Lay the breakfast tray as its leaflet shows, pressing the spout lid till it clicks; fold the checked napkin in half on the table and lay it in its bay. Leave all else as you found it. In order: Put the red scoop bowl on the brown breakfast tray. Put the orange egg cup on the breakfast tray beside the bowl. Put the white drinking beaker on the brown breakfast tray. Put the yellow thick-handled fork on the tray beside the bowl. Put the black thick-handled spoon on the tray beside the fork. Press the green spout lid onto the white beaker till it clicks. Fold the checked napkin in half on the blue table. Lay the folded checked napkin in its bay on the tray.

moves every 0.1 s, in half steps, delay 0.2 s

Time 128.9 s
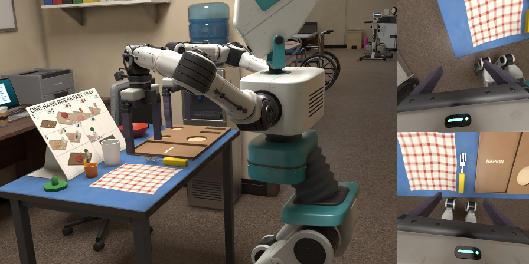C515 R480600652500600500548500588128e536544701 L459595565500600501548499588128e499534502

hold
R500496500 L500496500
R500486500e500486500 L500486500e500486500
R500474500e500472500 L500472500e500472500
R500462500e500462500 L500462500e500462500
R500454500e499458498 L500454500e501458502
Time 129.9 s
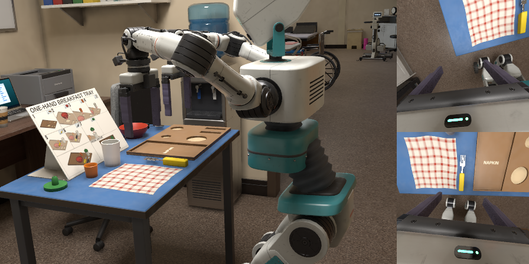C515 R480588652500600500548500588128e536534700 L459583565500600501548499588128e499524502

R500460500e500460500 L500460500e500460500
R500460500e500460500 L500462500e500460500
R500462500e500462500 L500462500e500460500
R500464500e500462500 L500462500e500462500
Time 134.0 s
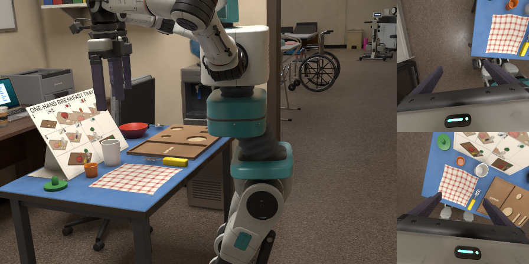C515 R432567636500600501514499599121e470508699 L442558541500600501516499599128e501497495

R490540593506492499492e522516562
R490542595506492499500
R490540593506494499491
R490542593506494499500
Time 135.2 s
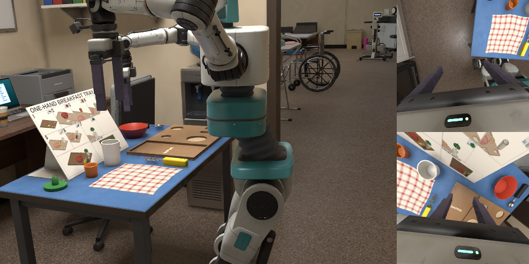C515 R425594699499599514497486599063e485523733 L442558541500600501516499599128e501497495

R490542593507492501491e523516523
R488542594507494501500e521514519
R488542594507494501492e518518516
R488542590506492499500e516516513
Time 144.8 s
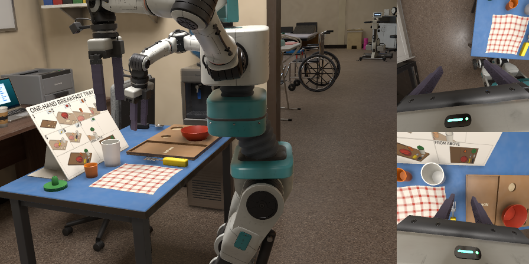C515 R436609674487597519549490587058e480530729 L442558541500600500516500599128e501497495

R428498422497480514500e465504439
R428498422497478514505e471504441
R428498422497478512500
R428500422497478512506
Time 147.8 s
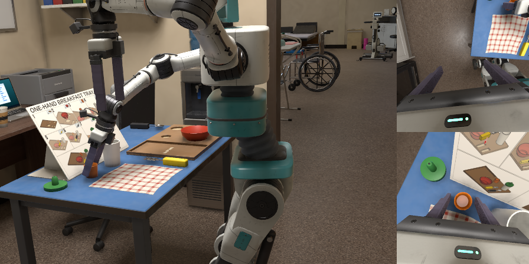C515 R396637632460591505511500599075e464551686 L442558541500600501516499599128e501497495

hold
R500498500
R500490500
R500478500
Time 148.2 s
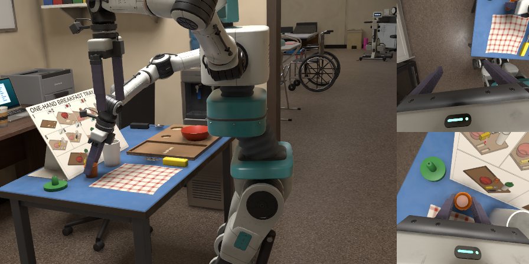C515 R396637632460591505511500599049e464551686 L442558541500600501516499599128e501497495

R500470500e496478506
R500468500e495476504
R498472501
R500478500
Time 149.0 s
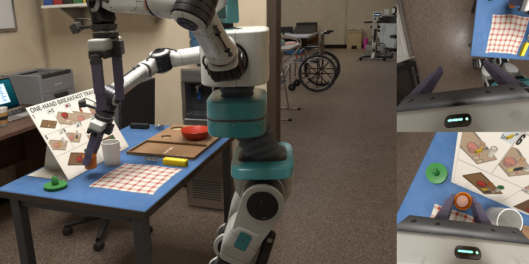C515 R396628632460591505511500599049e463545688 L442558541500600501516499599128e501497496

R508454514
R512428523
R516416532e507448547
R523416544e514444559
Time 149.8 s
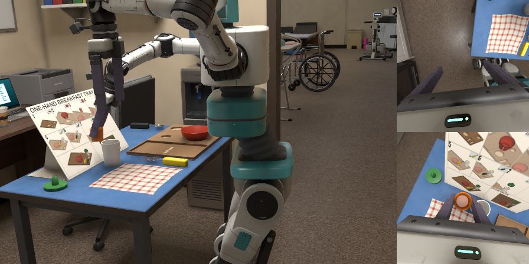C515 R403604645459591504511500599049e466532704 L442558541500600501516499599128e501497495

R549500594
R549502594
R549502594
R548500593e573494575
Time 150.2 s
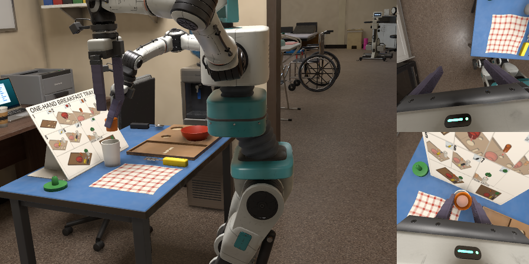C515 R413602665459591504511500599049e477528724 L442558541500600501516499599128e501497495

R548500593
R548502593
R548502593
R548500593
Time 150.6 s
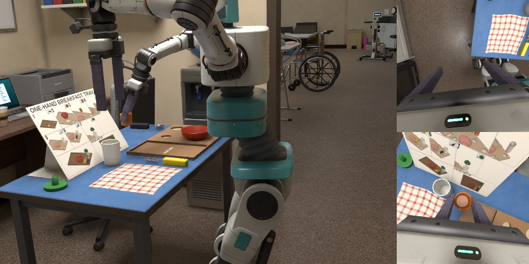C515 R424602685459591504511500599049e493528741 L442558541500600501516499599128e501497495

R548500593
R548500593
R548500593
R548500593
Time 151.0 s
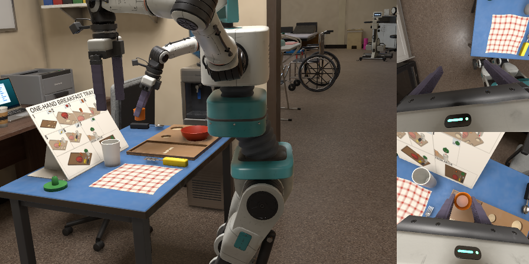C515 R435602706459591504511500599049e515531752 L442558541500600501516499599128e501497495

R548502593
R547510591
R546522587
R539546577
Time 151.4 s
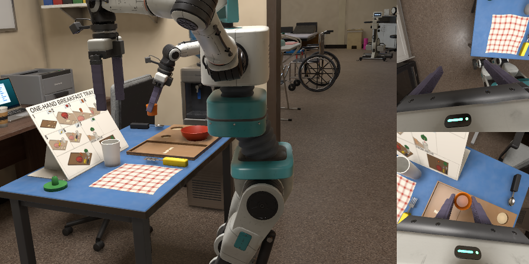C515 R446602726459591504511500599049e538535757 L442558541500600501516499599128e501497495

R533570562
R524584546
R516586532
R510570518
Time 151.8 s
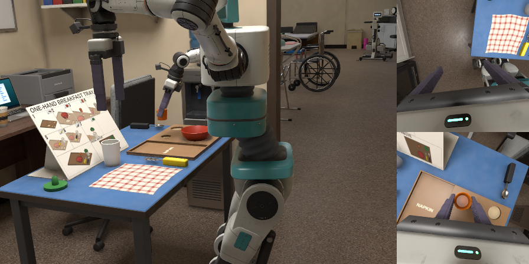C515 R454614742460591505511500599049e552537756 L442558541500600501516499599128e501497495

R505548507
R501524502
R500508500
hold
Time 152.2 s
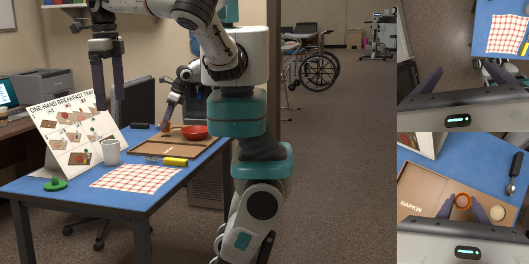C515 R456628745460591505511500599049e551538756 L442558541500600501516499599128e501497495

hold
R503510501
R503520501
R501522502
R500518500
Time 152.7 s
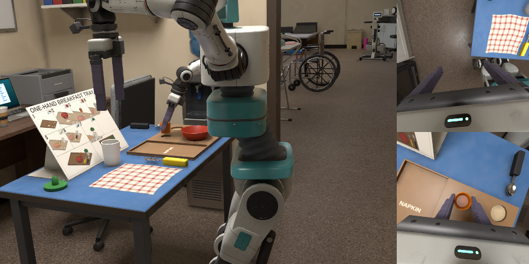C515 R456629745460591505511500599049e551538756 L442558541500600501516499599128e501497495

R500516500
R500514500
R500514500
R500514500
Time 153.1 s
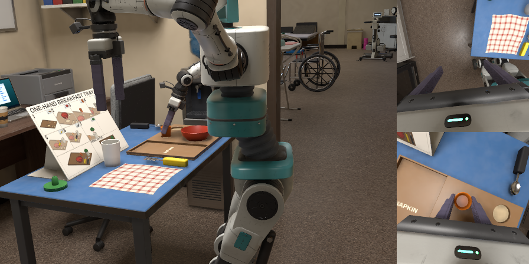C515 R456634746460591505511500599049e549538756 L442558541500600501516499599128e501497495

R500508500
hold
hold
R500502500499500498517
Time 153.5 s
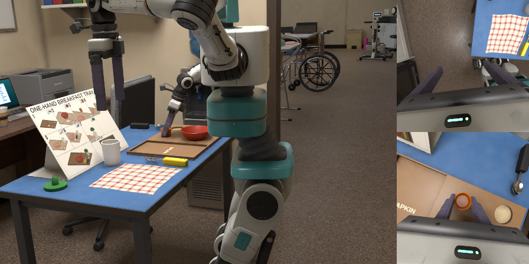C515 R456636746459591505511500599049e548538756 L442558541500600501516499599128e501497495

hold
R500502500500500500500
hold
hold
R500500500
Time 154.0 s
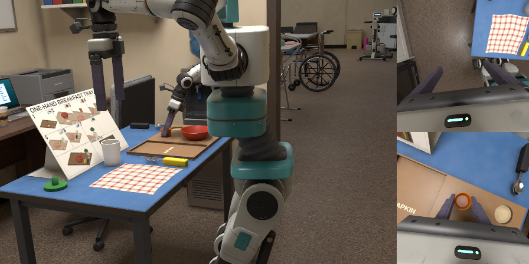C515 R456636746460591505511500599054e548538756 L442558541500600501516499599128e501497495

R500488500
R500466500
R498440494
R494420485
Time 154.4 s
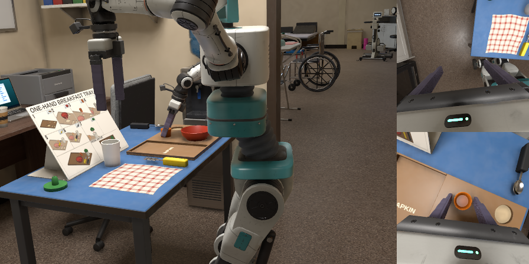C515 R456635746460591505511500599066e548538756 L442558541500600501516499599128e501497495

R481426465498500496504
R465450437499500494500
R452470418499500494508
R449482411499500494500
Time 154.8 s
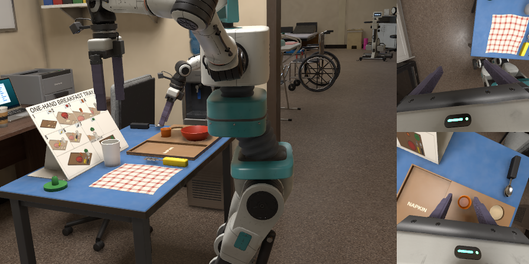C515 R454620742461592504511500599066e551537756 L442558541500600501516499599128e501497496

R450486408499500494506e398494495
R450488408499500494500e395492488
R449488411498500494504e396492479
R450488408498500494500e398492469
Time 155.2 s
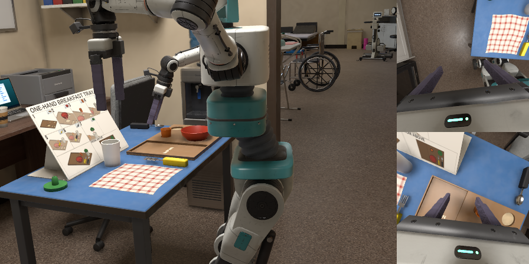C515 R443615723465594504511500599079e531537756 L442558541500600500516500599128e501497495

R450488408499500494504e397494461
R451488410499500494500e402494454
R451488410498498494504e408494448
R450488408498498494500e411492438
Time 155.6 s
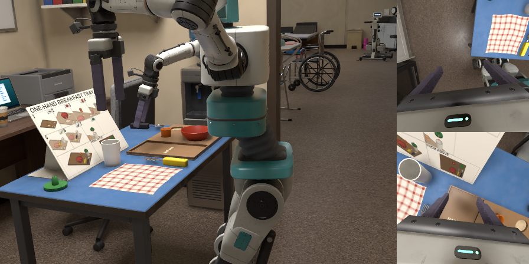C515 R432613703470595504512500599087e508535750 L442558541500600500516499599128e501497495

R450488408499500494504
R451486410499500494500
R451486410498500496504
R453492414498500496500
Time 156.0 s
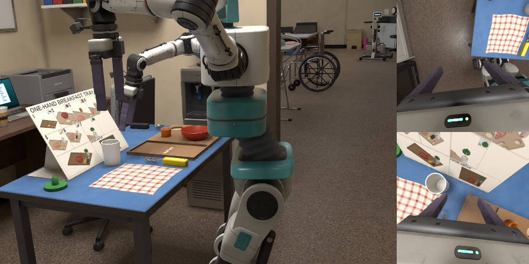C515 R421610683475597503512499599095e487534736 L442558541500600501516499599128e501497496

R461500428498500496500e454498433
R474514454
R486518478500500500500
hold
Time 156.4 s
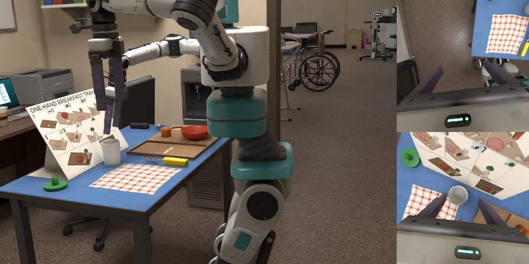C515 R411608664479598503512500599099e474534719 L442558541500600501516499599128e501497496

hold
hold
hold
R499516503
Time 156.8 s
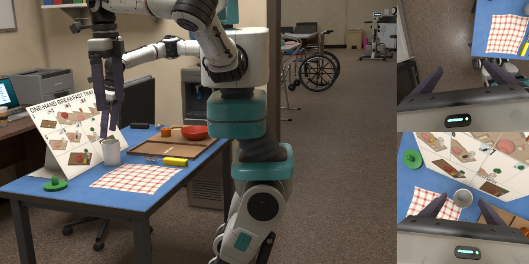C515 R409611662479598503512500599099e472535716 L442558541500600501516499599128e501498496

R499534503
R499548503
R498552501
R500548500
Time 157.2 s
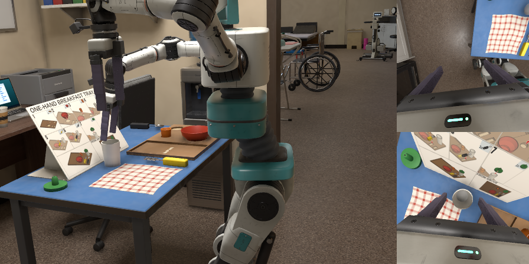C515 R409614662479598503512500599099e472537716 L442558541500600501516499599128e501498496

R500540500
R501534502
R500526500
R500514500
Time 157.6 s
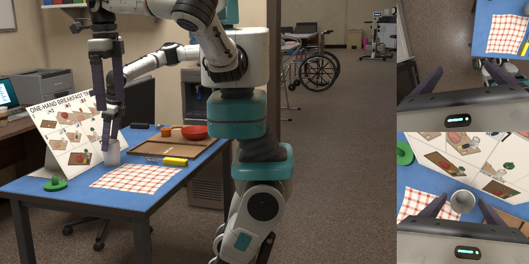C515 R409625662479598503512500599099e471542715 L442558541500600501516499599128e501498496

hold
hold
R500500500500500500462
hold
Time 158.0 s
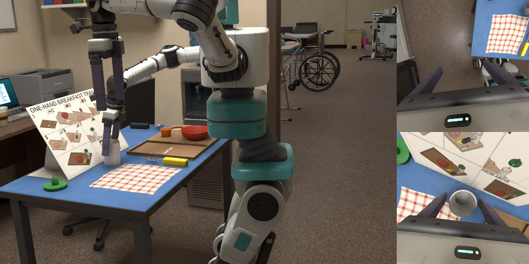C515 R409628662479598503512500599099e471544715 L442558541500600501516499599128e501498496

hold
hold
hold
hold
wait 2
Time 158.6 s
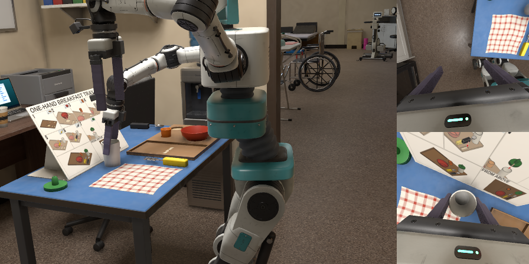C515 R409628662479598503512500599071e471544715 L442558541500600501516499599128e501498496

R500498500
R500488500
R500478500e498480501
R500470500e502478506
R500466500e502482506
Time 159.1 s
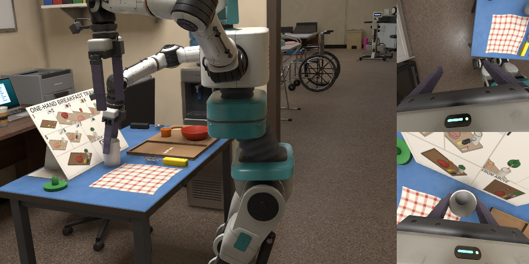C515 R409627662479598503512500599070e471544715 L442558541500600501516499599128e501498496

R498472501
R500480500
R500488500
hold
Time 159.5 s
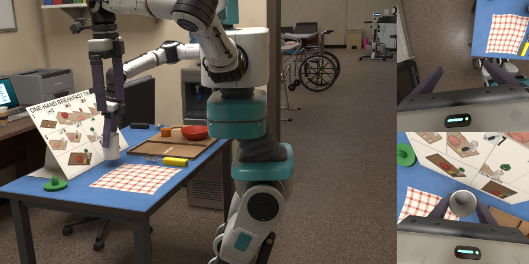C515 R409620662479598503512500599070e472540716 L442558541500600501516499599128e501498496

hold
hold
R503478507
R510454519
R519440540
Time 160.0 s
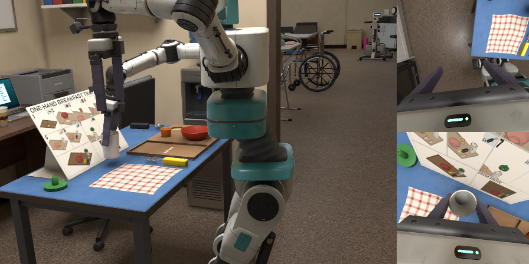C515 R409620662479598503512500599070e472539716 L442558541500600501516499599128e501498496

R529440559
R536454576
R542472589e560482570
R544490594e566490568
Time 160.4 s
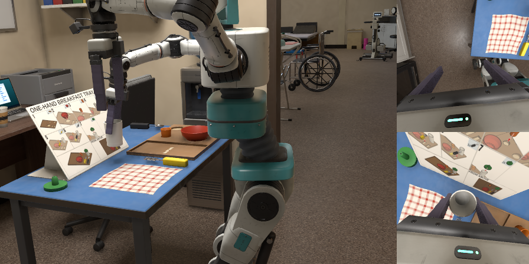C515 R413608670479598503512500599070e477534725 L442558541500600501516499599128e501498496

R544498594e570498564
R546502593e575504559
R546500593e576504552
R545500596e578504545
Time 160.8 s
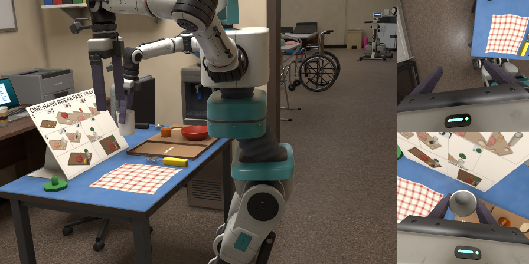C515 R423604691479598502512500599070e492532740 L442558541500600501516499599128e501498496

R545500596e583504541
R544500594
R544500594
R546500593
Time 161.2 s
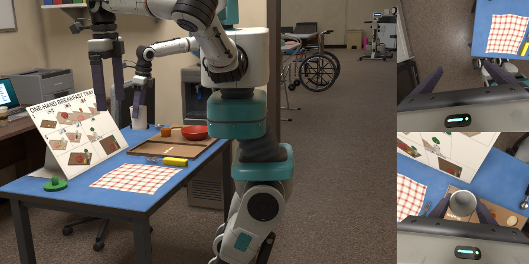C515 R433604711479598502512500599070e510533751 L442558541500600501516499599128e501498496

R546500593
R545500596
R545498596
R544498594
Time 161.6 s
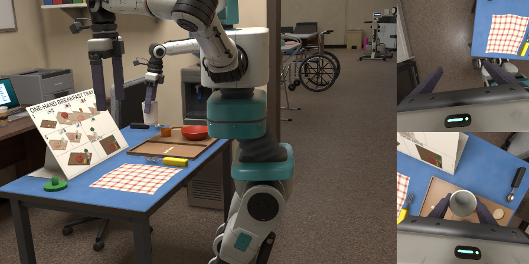C515 R443604732479598502512500599070e528535756 L442558541500600501516499599128e501498496

R544500594
R544500594
R544502594500500500500
R546508593
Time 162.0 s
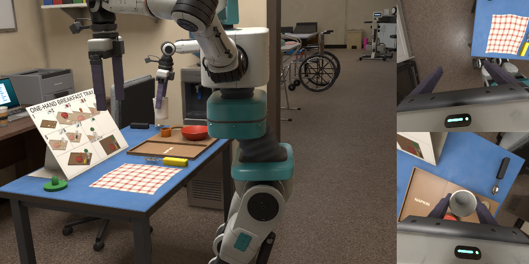C515 R453604753479598502512500599070e542537756 L442558541500600501516499599128e501498496

R543518590
R535542572
R524564551502500499500
R514564529
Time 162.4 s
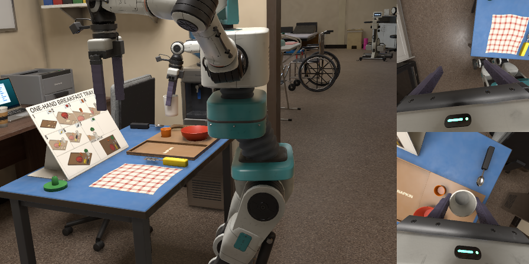C515 R463606774479598502511501599070e551538756 L442558541500600501516499599128e501498496

R505546513
R502524504
hold
hold
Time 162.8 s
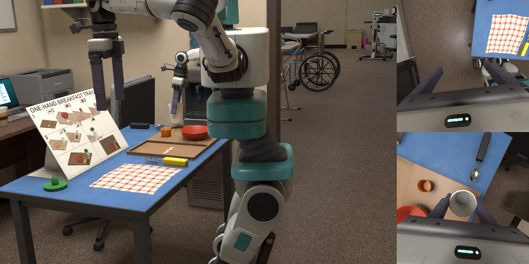C515 R467619781479598502511500599070e551538756 L442558541500600501516499599128e501498496

hold
R502510499
R502518499
R502520499
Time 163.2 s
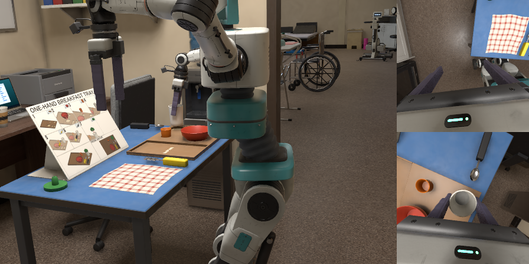C515 R467620781479598502511500599070e550538756 L442558541500600501516499599128e501498496

R500516500
R500514500
R500514500
R500514500
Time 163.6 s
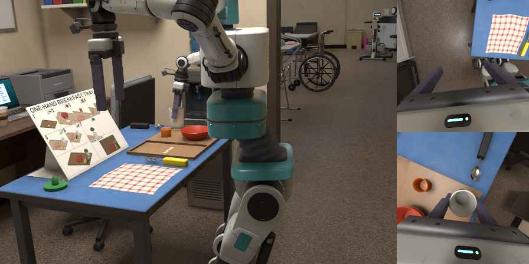C515 R467624781479598502511500599070e550538756 L442558541500600501516499599128e501498496

R500512500
R500508500
hold
hold
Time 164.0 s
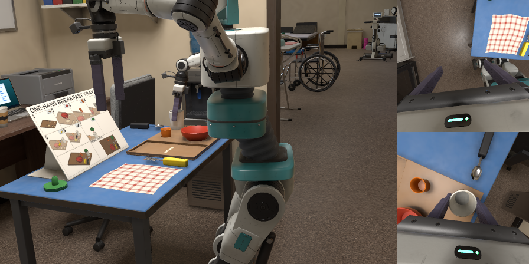C515 R467627781479598502511500599071e549539756 L442558541500600501516499599128e501498496

R500502500500500500522
hold
hold
hold
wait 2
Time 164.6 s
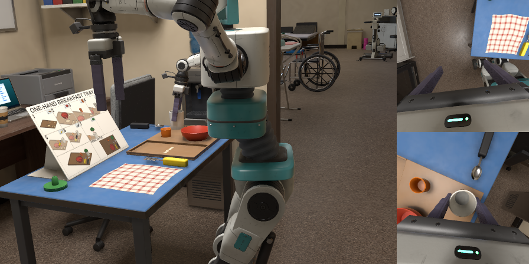C515 R467627781479598503511500599075e549539756 L442558541500600501516499599128e501498496

R500496500
R500476500
R502450499
R501426493
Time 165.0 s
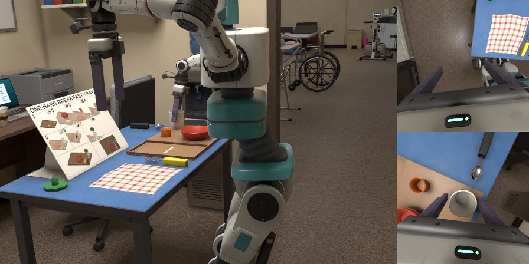C515 R467627781479598503511500599093e549539756 L442558541500600501516499599128e501498496

R500418480500500500496
R499440446499504498500
R499472411498506494492
R499490396499508494500
